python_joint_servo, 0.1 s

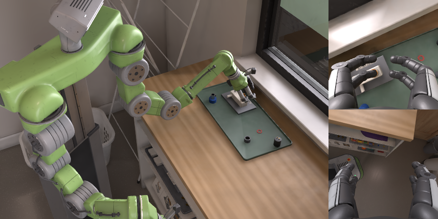R joints 4 -17 54 91 143 147 147, 489 -135 138, 26 34 -90, 93 -34 14, 126, tips 18 -74 147, 18 74 147, -18 74 147, -18 -74 147. L joints 66 3 41 73 45 -102 90, 359 698 107, 41 39 -83, 55 -82 -11, 26, tips 18 21 131, 18 -21 131, -18 -21 131, -18 21 130. Torso joints 739. Base. Camera 918 -756 1391, -44 60 -67, 83 56 -4
right.servo_j([0.071, -0.289, 0.948, 1.586, 2.504, 2.570, 2.561])
right.gripper.move(0.126)
right.move_thumb(0.018, -0.074, 0.147)
right.move_index(0.018, 0.074, 0.147)
right.move_middle(-0.018, 0.074, 0.147)
right.move_ring(-0.018, -0.074, 0.147)
left.servo_j([1.159, 0.048, 0.716, 1.272, 0.778, -1.786, 1.568])
left.gripper.move(0.026)
left.move_thumb(0.018, 0.021, 0.131)
left.move_index(0.018, -0.021, 0.131)
left.move_middle(-0.018, -0.021, 0.131)
left.move_ring(-0.018, 0.021, 0.130)
torso.move(0.739)
base.move(0.000, 0.000, 0.000)

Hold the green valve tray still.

right.servo_j([0.071, -0.290, 0.949, 1.587, 2.504, 2.571, 2.560])
left.servo_j([1.047, 0.128, 0.718, 1.156, 0.753, -1.963, 1.521])
left.move_ring(-0.018, 0.021, 0.131)
